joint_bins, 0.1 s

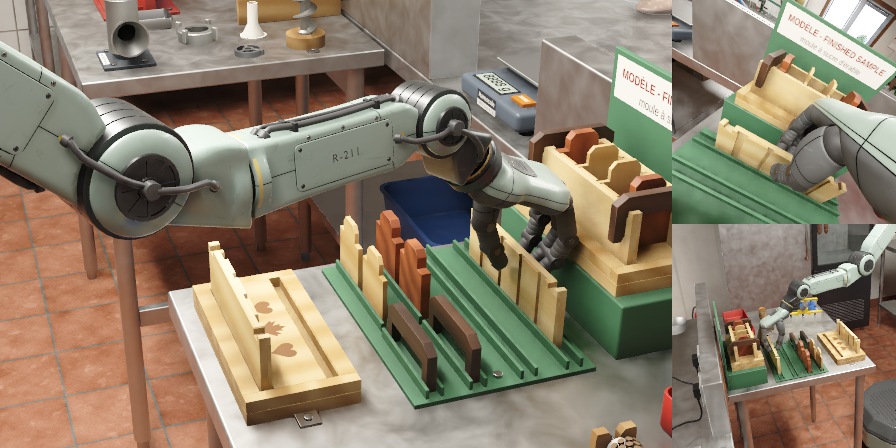R joints -16 41 49 -6 -47 23, 840 233 68, 10 17 -98, 99 -3 10, 17, tips 20 37 149, 27 71 150, 6 74 150, -16 72 146. Torso joints 765. Base. Camera 237 -780 694, 31 84 -45, 94 -35 0

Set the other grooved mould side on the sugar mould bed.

128 128 128 128 128 128 23 128 129 128 128 126 128 128 127 128 128 126 128 128 128 128 128
